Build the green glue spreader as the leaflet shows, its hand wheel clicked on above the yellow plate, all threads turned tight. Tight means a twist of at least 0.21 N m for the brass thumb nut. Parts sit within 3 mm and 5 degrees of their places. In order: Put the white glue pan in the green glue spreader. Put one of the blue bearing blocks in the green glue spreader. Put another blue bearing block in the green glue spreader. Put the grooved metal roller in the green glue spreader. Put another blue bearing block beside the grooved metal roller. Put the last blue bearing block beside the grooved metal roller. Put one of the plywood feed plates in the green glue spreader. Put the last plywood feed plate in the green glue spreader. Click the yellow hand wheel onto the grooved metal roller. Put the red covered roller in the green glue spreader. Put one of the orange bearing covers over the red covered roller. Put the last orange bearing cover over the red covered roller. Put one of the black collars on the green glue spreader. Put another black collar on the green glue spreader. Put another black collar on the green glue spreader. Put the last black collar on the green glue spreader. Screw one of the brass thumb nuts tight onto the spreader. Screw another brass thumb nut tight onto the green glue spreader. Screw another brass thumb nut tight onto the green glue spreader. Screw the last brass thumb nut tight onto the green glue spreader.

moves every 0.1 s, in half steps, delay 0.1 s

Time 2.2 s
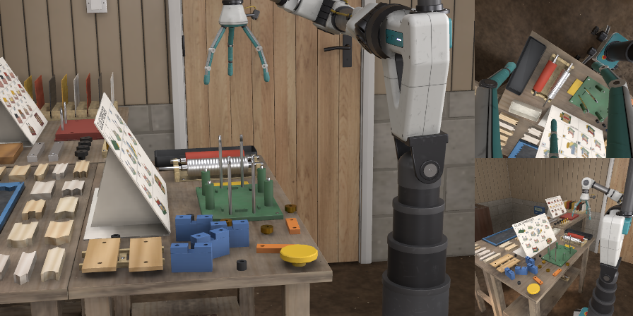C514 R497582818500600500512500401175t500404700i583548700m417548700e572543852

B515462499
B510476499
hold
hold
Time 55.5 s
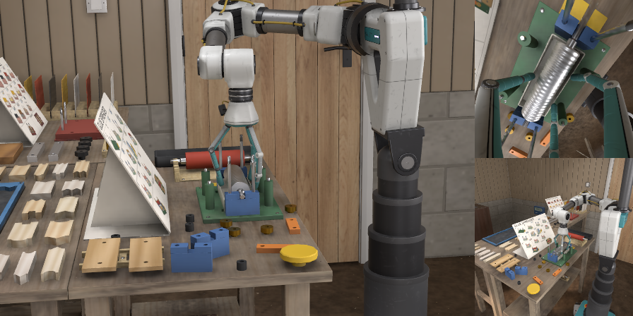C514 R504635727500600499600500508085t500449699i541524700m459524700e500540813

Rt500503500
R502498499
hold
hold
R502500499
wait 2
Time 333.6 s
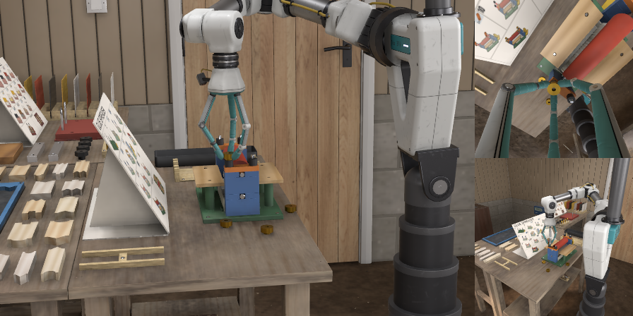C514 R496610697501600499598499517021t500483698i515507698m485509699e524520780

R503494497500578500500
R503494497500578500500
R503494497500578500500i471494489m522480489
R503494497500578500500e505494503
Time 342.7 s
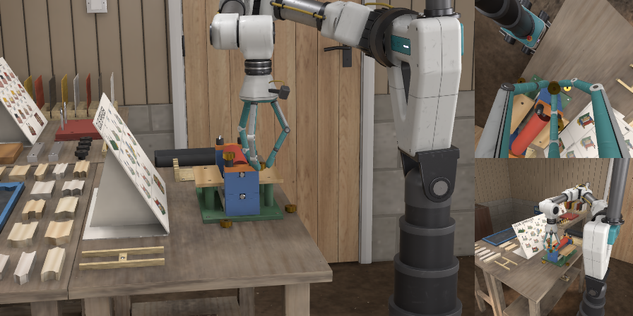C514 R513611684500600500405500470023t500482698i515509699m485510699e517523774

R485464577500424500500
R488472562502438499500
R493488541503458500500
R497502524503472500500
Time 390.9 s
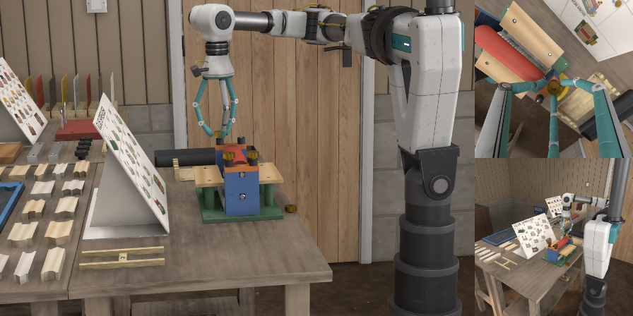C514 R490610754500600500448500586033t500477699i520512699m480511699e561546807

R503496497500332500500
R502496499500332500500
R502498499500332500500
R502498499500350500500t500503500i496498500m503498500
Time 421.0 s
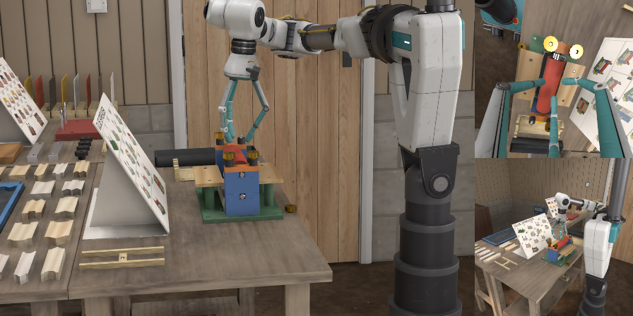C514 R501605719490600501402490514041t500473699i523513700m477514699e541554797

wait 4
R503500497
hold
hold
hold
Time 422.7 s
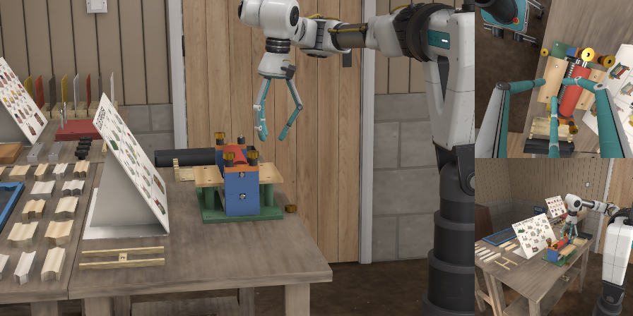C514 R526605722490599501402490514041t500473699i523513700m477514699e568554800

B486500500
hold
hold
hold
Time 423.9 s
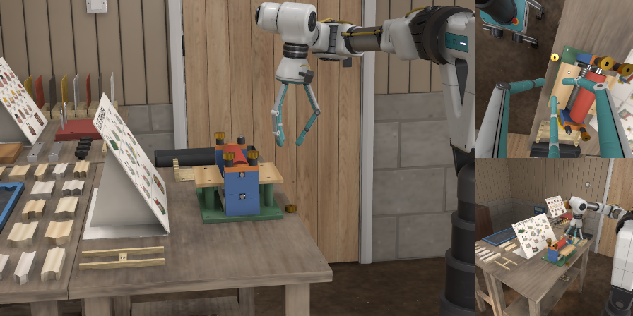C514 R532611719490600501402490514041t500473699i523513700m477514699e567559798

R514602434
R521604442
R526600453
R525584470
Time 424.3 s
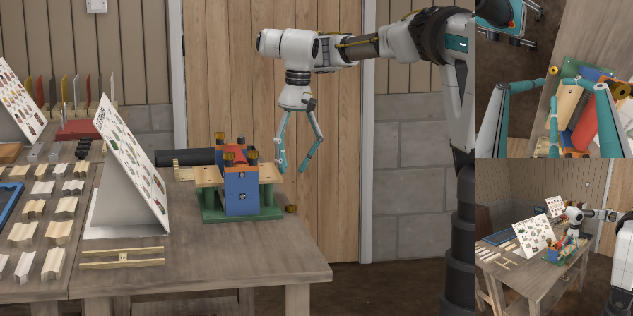C514 R533627710491600502401490514041t500473699i523513700m477514699e562567793

R518568484
R509548495
R504534499
R502520499
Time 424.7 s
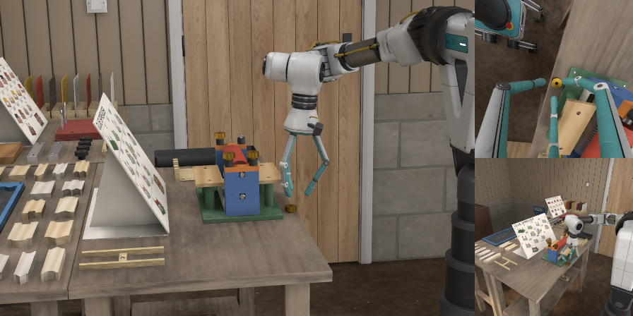C514 R536638707490600502401490514041t500473699i523513700m477514699e563571792

hold
hold
hold
hold
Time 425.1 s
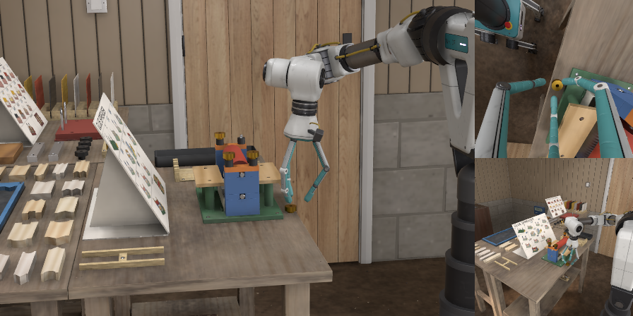C514 R536640707490600501402490514041t500473699i523513700m477514699e564572792

R503512497
R502526496500498503500
R502536496
R502536496
R502526499
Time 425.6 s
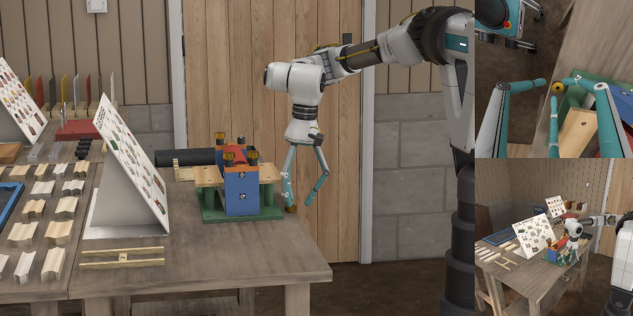C514 R536644707489599501401489513041t500473699i523513700m477514699e564574792

hold
hold
hold
hold
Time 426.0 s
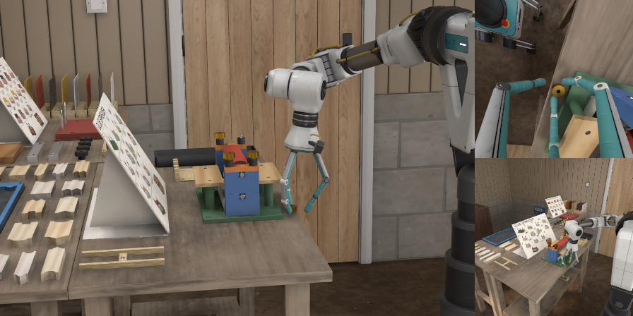C514 R536647707489599501402489513041t500473699i523513700m477514699e565574792

Rt500502500i497499500m502498500
Rt500508500i495498500m507496500
Rt500509500m504497500
Rt500504500i496497500m504498500
Ri498498499
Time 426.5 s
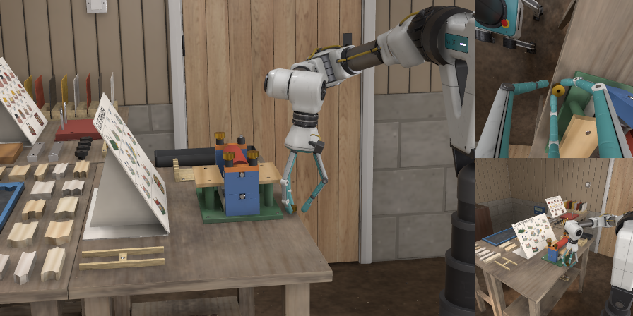C514 R536647707489599501402489513029t500481699i520511700m481511700e565574792

Rt500503499i492496498m508496498
Rt500508497i487493495m513493495
Rt500509497i486493495m514492495
hold
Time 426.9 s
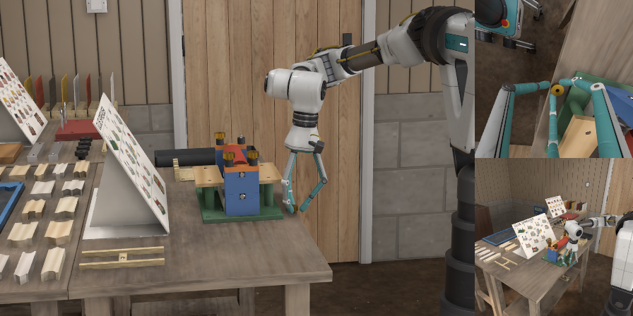C514 R536647707489599501402489513021t500488697i518507699m482506698e565574792

Rm513497496
hold
hold
R499474490
R497448481m513498496
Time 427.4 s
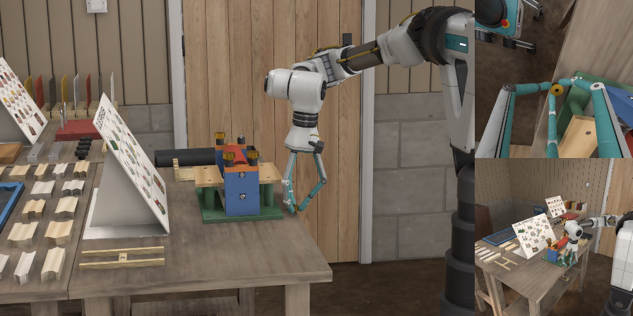C514 R536646707489599501401489513020t500488697i518507698m483505698e565574792

R489412467
R481388461
R474374470500496500500
R469376492500494500500
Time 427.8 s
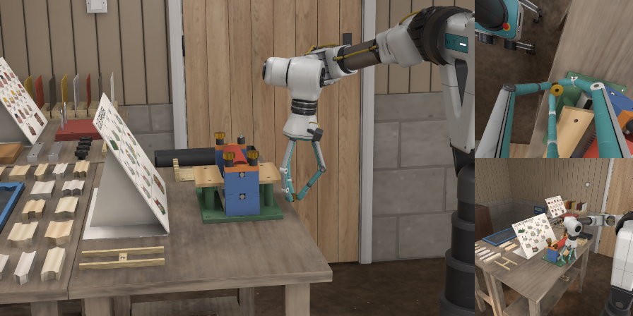C514 R533634703489599501402489513020t500488697i518507698m483505698e558571787

R462398539502488499500m513499496
R454424581502484499500
R448446613500482500500i487495496
R448456626500480500500
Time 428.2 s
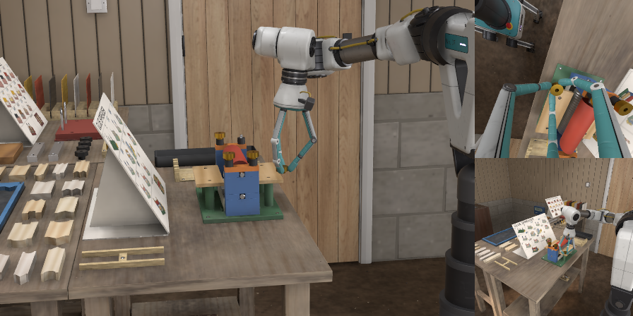C514 R527619709490599501401490507020t500488697i518507698m483506698e562563793

R451458629500480500500
R449460627501480502500i486496496
R450458624501480502500
R448460623501480502500
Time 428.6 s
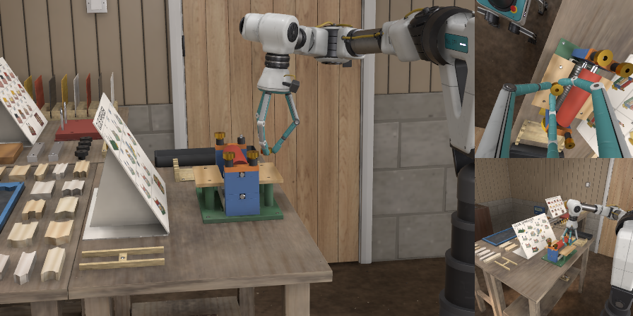C514 R519613729490599499401490496020t500488697i518507698m483506698e575557803

R448460620501480502500
R449462614501482502500
R454468599501484502500i486497496
R462476578501488502500
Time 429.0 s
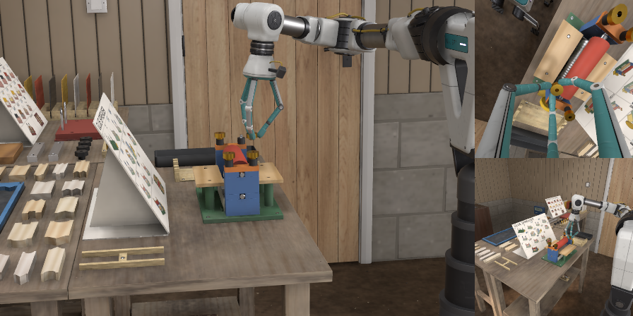C514 R511607747490599498402489486020t500488697i518507698m483506698e583552807

R474490552501492502500
R484504530i486496496
R493508514
R498506504501498502500
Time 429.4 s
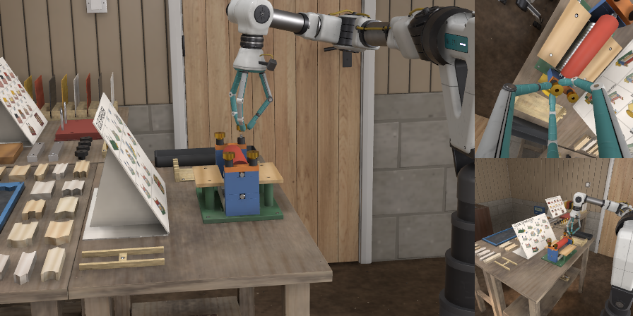C514 R506606756489599497402489482020t500488697i518507699m483506698e585552808

Rm514498497
hold
hold
Rm514498496
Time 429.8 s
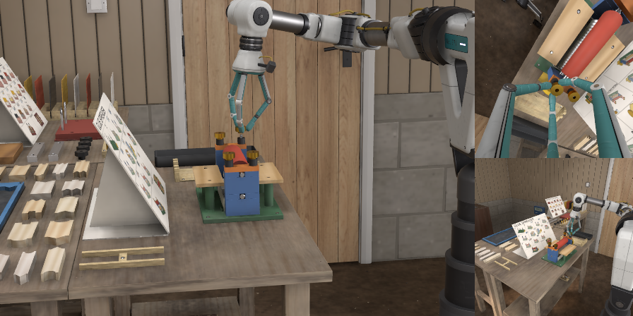C514 R506607756489599498403489481020t500488697i518507699m483506699e585552808

R503498497
R505500496
R503504497
R503506497
R503506497
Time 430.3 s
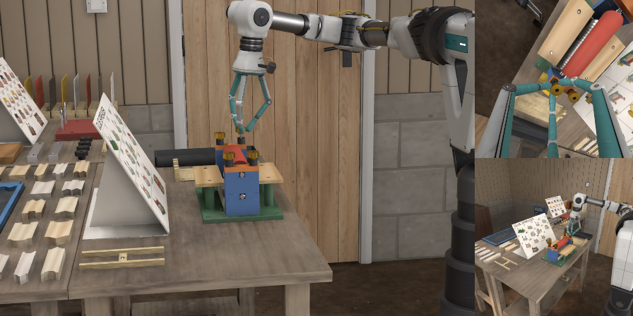C514 R506608756489599498403488481020t500488697i518507699m483506699e585552808

R503506497
R503508497
R502508499
Ri485497496
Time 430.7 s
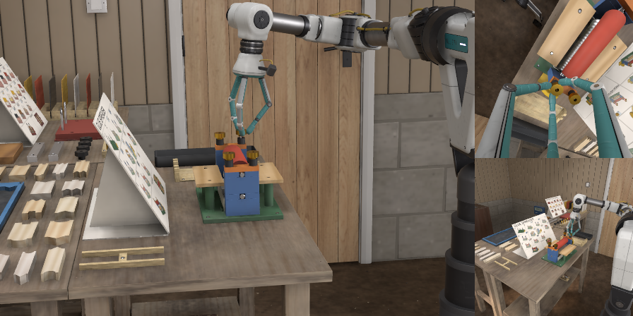C514 R506609756489599498403488481020t500488697i518507699m483506698e586552808

R502496499
Rt500501500
hold
hold
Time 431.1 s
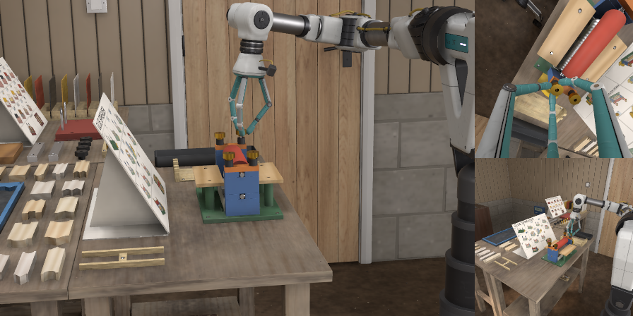C514 R506609756489599498403488481021t500488696i519507699m483506698e586552808

hold
Rt500502499
R503498500t500501499i489498497m509499497
Rt500501500i497499499m503500499
Rt500499500i501500500m499500500
Rt500498500i501501500m499501500
Rt500497500i501501500m498501500
Rt500497500i501501500m498502500
Rt500493501i503504500m496503500
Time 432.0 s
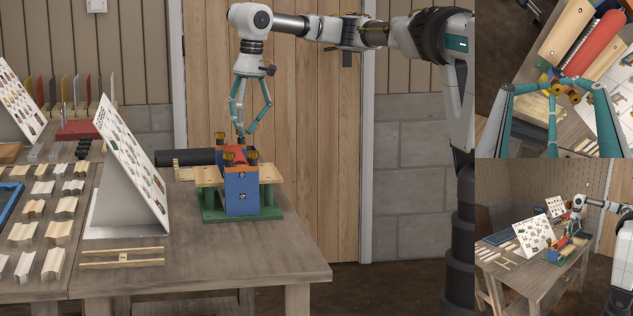C514 R506609756489599498403488481026t500485697i522508699m481507698e586552809

Rt500491502i504506500m496504501
Rt500492502i502504500m497504501
Rt500495502i499501501m499503501
hold
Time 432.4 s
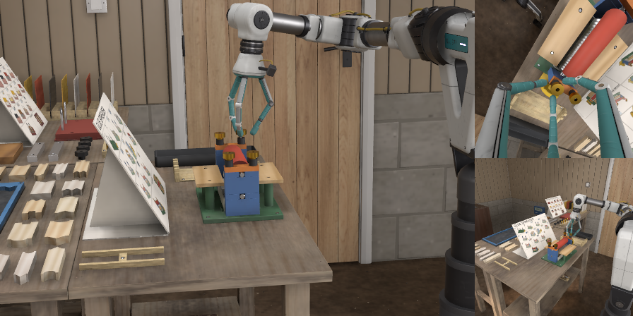C514 R506609757489599498403489481039t500475699i524513699m477512699e586552809

Rm500501500
Rt500499500m500501500
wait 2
R500496497499500498500
R496496495502500493500
R492496494504500486500
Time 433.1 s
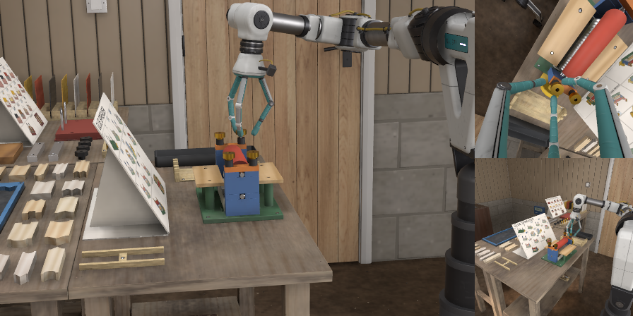C514 R506609756490599498402489481040t500473700i523513700m477513699e585552808

R488496492505500482500
R488496492504500480500
R492496494
hold
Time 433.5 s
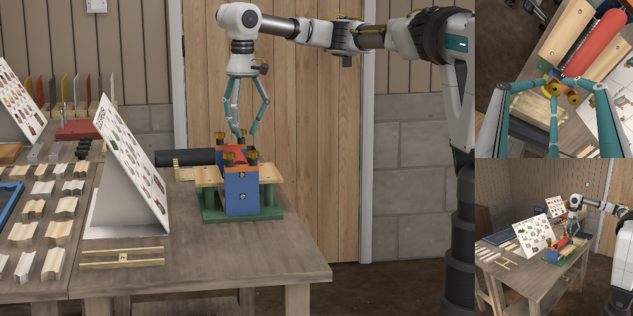C514 R504609756499600499402499481040t500473700i523513700m477513699e578555805

hold
hold
hold
Rt500506500i495498500m505497500
Rt500511500m509495500
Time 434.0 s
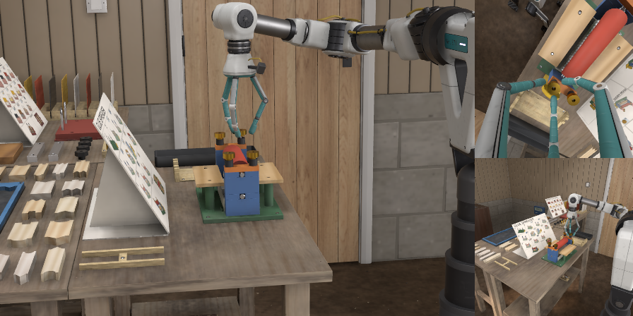C514 R504609756500600500402500481037t500475700i522512700m478512699e577555804

Rt500505500i495497500m504498500
Rt500505500i495497500m504498500
Rt500502499i498499499m502499499
Rt500507498i494497498m507496498
Rt500509497i491495496m511494496
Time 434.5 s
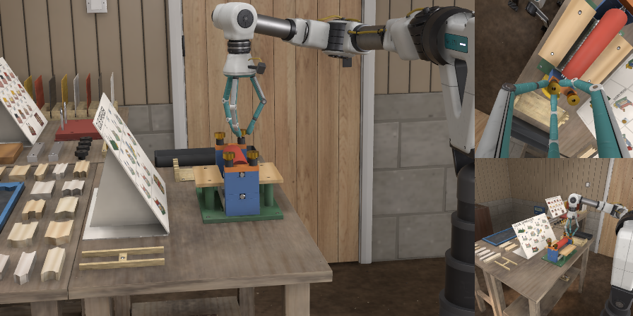C514 R504609756500600500402500481023t500483699i516509699m484509699e577555804

hold
Ri491494497
hold
Rt500509498m511494497
Rt500509497m511494496
Ri490494496
Rm512493496
Rt500509497
Rt500510497i489494496
Ri489493496
Rm513493495
R502496496
Rt500511497
Ri488493496m514493495
Ri488492496
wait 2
R502496496500548500500
R502496496500598500500
R502496496500640500500
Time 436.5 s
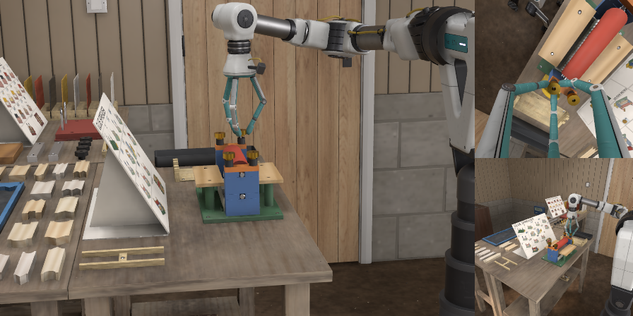C514 R504609756500600500400500498023t500482699i516508699m485509699e576555804

R502496496500658500500
R502496496500664500500
R502496496500666500500
R502494496501666502500
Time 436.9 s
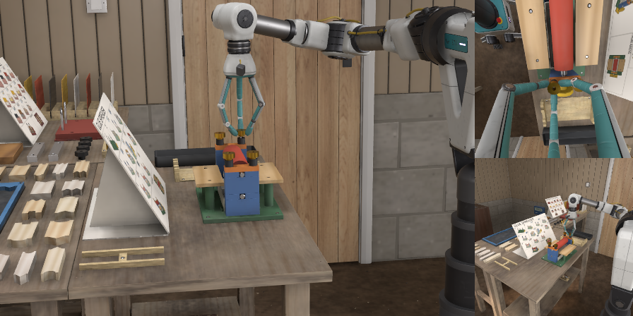C514 R504609756501600500425501566023t500483699i516508699m485509699e576556804

R500494497501666502500i487494496m514491495
R500494497501666502500
R500496497500666503500
R502496499500666503500e505496503
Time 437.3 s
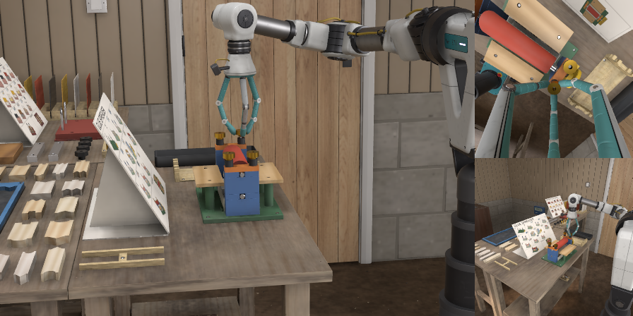C514 R504609755500600500502500600023t500483699i516509699m484509699e576557804

R502496499501666502500
R500494500500666500500
R500494500500666500500
R502494499500664500500
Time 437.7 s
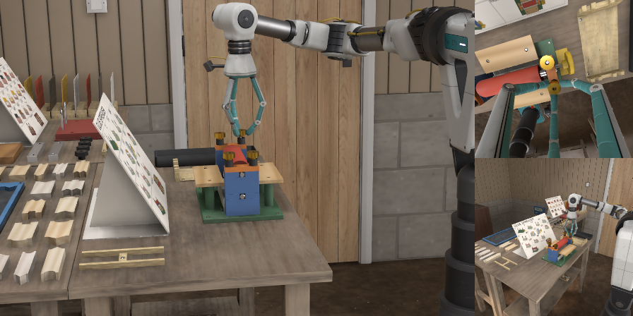C514 R504609755500600500578500562023t500483699i516510699m485509699e576557804

R503494500500664500500
R503496500500664500500
R503496500501666502500
R504494499501666502500
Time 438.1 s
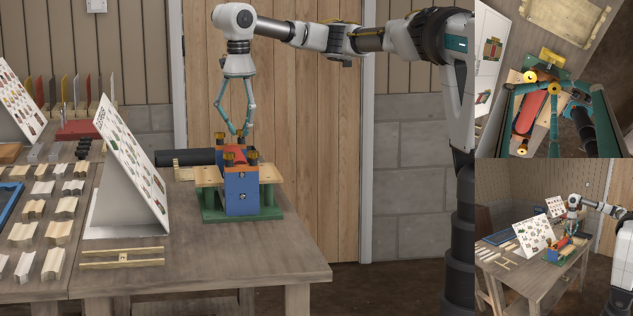C514 R504609755500600500598500480023t500483699i516509699m485509699e576557804

R503494497500666500500e500496500
R503494497500664500500
R503494497500664500500
R503494497500664500500
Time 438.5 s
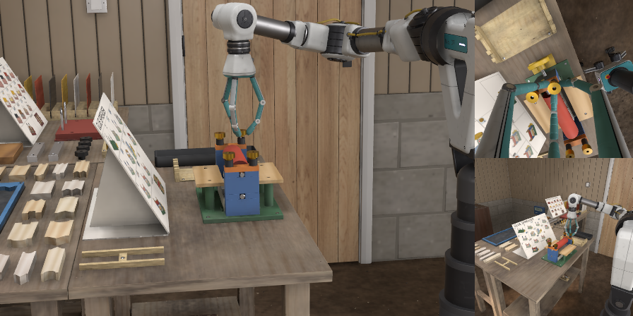C514 R504609756500600500547500411022t500483699i516509699m485509699e576557804

R503494497500664500500
R503494497500664500500
R503494497500658500500t500508497i489495496m510494496
R505496496500618500500t500503499i496498499m504498499
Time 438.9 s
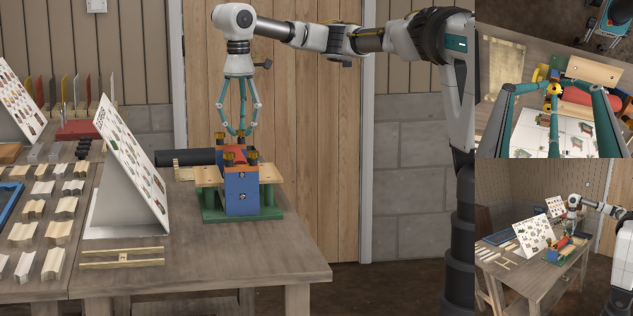C514 R504609756501600500462500407023t500483699i516509699m485509699e576558803

R505496496500564500500t500499500i501500500m499500500
R505496496500484500500t500499500i501501500m499501500
R502496496500414500500t500499500i502502500m498501500
R502498496500366500500t500498500i502502500
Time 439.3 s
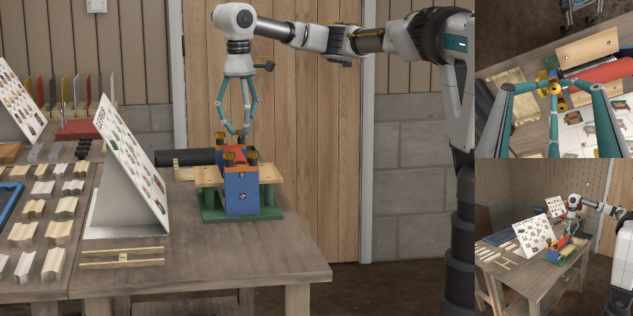C514 R504609756501600500436500423027t500481699i518510700m483510700e576558803

R502498499500344500500t500497500m498501500
R502498499500336500500i501501500
R502498499500334500500i501500500
R503498497501334502500
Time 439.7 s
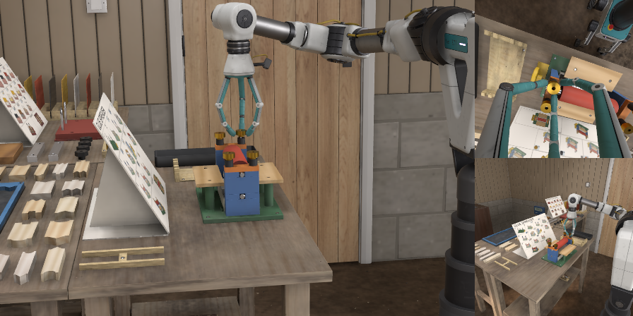C514 R504609756501600500523500403032t500478699i520511700m481512700e576558803

R503498497501334502500t500499500m499500500e507490505
R503496497501334502500
R502496499500332500500
R502496499500332500500
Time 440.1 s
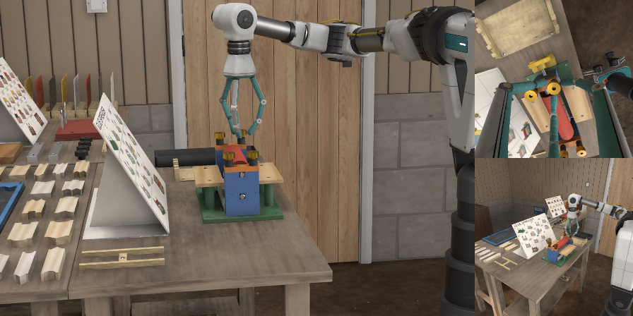C514 R504609755500600500584500446033t500477699i520511700m480511700e576557804

R502498499500332500500i500501500
R504498499500332500500
R504496499500334500500
R504496499500334500500
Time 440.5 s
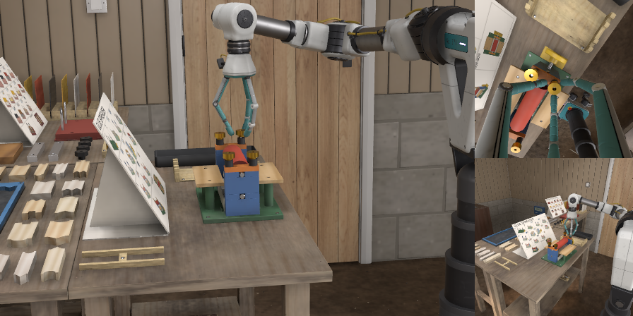C514 R504609755500600500595500532034t500477699i520512700m480512700e576557804

R502496499500334500500
R502498499500332500500
R502498499500332500500
R503498497500332500500
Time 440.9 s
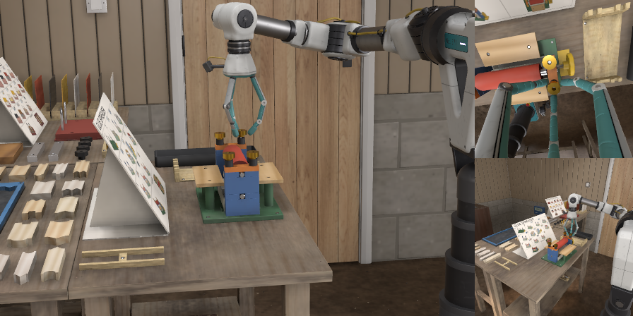C514 R504609756500600500535500594034t500477699i520512700m480512700e576556804

R503496497500332500500
R503496497500334500500
R502496499500334500500
R502498499500334500500e503490503
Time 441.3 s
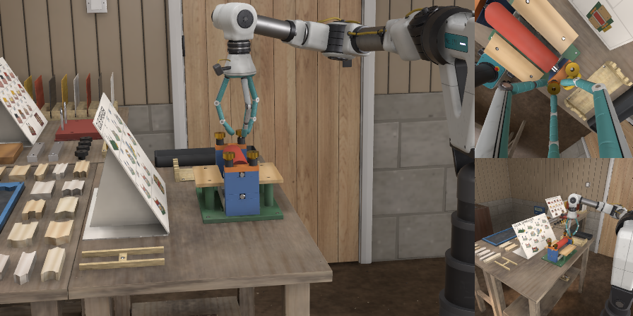C514 R504609755500600500440500580034t500477699i520512700m480512700e576556804

R502498499500332500500
R503498497500332500500
R503496497500340500500t500503500i497498500m503498500
R503496497500380500500t500505500i495497500m505497500
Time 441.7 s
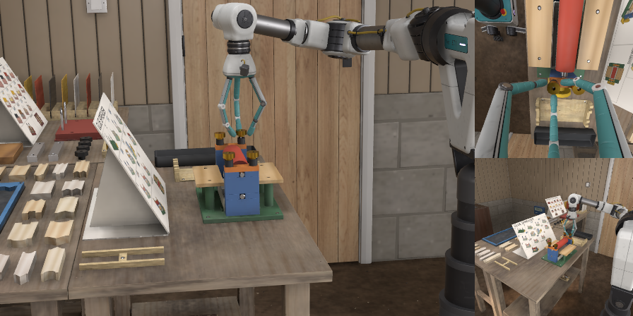C514 R504609756500600500401500514033t500477699i520512700m480511700e576555804

R503496497500426500500t500505500
Rt500505500i496497500m504498500
Rt500503499i495497498m505497498
Rt500507497i491493496m511494496
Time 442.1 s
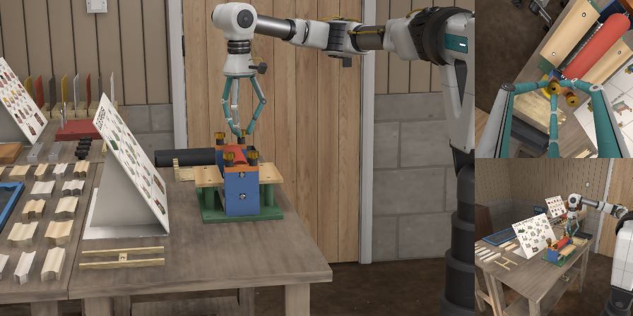C514 R504609756500600500404500472025t500481700i516510700m483509700e576555804

Rt500509497i488491495m514493495
Rt500509497
hold
R502496499500508500500t500509497m513493495
R502496499500550500500i489491495
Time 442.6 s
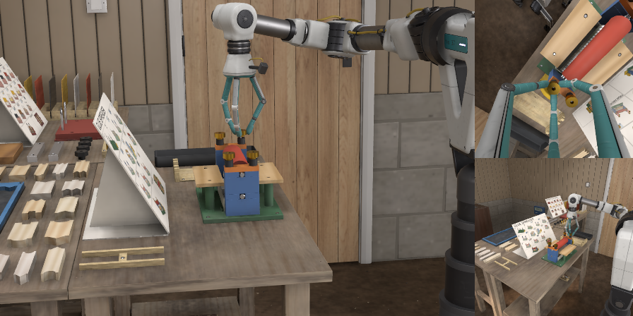C514 R504609756500600500404500472023t500482699i515510699m484509700e576555804

R502496499500598500500i488491495m514493495
R503496497500638500500t500510497m513492495
R503496497500656500500m512491495
R503496497501664502500
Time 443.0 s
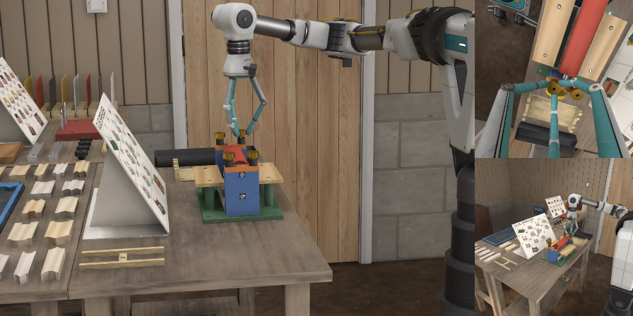C514 R504609756500600500405501531022t500482699i516508699m486510699e576556804

R502496496501666502500
R502496496501668502500
R502496496500668500500
R502496496500668500500
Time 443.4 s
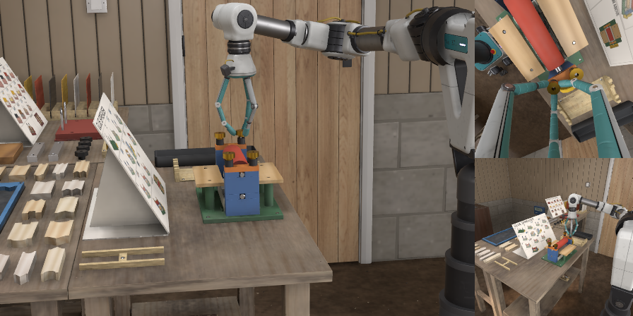C514 R504609756500600500464500593022t500482699i515509699m485509699e576556804

R502496496500668500500i487493495m512490495e505498503
R502496496500668500500
R500496497501668502500
R500496497500666500500
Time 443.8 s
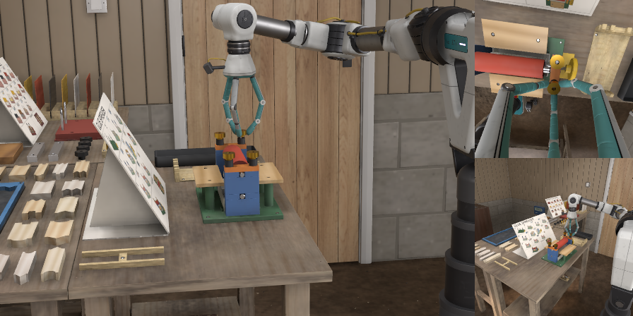C514 R504609756501600500550500587022t500482699i515509699m485509699e576556804

R500496497501666502500
R502496499500668500500
R502496499501668502500
R502496499500668500500
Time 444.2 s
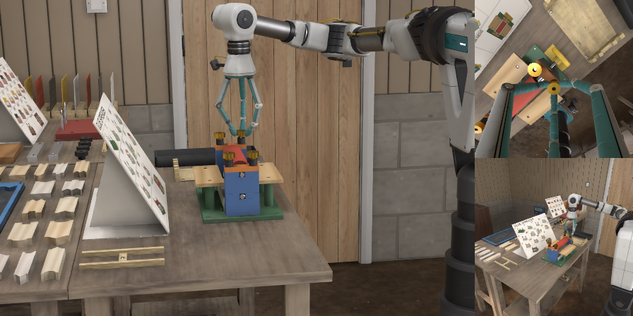C514 R504609756501600500599500516022t500483699i515509699m485509699e576557804

R500496497500668500500
R500496497500668500500t500509497i487491495m511489495
R500494497500668500500e501494502
R502494499501668502500
